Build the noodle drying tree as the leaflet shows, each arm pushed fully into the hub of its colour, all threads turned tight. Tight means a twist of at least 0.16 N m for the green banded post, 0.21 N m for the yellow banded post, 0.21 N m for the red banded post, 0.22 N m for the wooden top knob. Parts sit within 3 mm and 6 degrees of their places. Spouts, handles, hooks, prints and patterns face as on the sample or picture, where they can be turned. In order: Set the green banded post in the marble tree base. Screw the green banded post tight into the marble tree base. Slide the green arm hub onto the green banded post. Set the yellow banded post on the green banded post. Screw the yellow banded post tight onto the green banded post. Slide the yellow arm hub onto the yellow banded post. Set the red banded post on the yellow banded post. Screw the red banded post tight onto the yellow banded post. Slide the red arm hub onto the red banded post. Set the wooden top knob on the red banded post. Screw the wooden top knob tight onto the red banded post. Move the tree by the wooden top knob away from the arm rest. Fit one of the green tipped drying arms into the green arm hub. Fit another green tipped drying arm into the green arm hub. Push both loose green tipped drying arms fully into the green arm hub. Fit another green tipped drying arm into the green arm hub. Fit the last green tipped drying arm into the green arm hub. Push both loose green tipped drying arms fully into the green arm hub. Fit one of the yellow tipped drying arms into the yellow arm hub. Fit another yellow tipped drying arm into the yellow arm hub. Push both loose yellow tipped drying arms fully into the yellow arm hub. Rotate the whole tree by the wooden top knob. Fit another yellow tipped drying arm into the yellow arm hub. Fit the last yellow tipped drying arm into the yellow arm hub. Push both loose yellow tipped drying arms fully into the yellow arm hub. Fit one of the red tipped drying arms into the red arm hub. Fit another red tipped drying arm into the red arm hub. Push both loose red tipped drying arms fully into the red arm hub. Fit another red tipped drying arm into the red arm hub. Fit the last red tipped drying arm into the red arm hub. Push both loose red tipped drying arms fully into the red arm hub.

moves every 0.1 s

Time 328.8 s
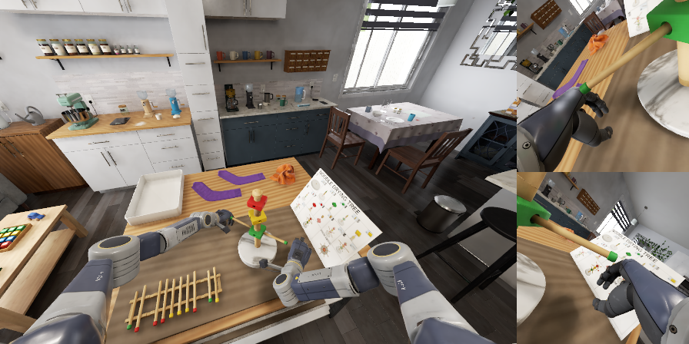C537 R543678347526585546539447575026t515527625i524567626m506567625r490540566l478539560e581604294 L461689383504600507455508411026t515474624i524433625m506433625r490460566l479461560e418599297 E500537

R494477488498503495500
R489473488497503494500e493494508
R488473488497504494500e491493510
R488473488497504494500
R489473488497504494500
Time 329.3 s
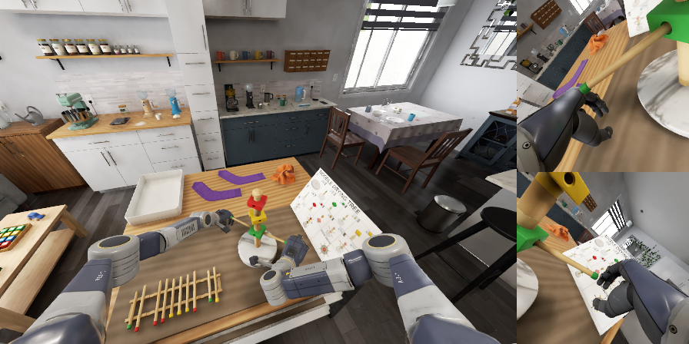C537 R538664340538584540538447576026t515527625i524567626m506567625r490540566l478539560e578600298 L461689383504600507455508411026t515474624i524433625m506433625r490460566l479461560e418599297 E500537

R489472489497503494500
R489474489497503495500e484490511
R487480492498503496500e471471524
R484485498499503496500e461462528
R480493507499502497500e464476517
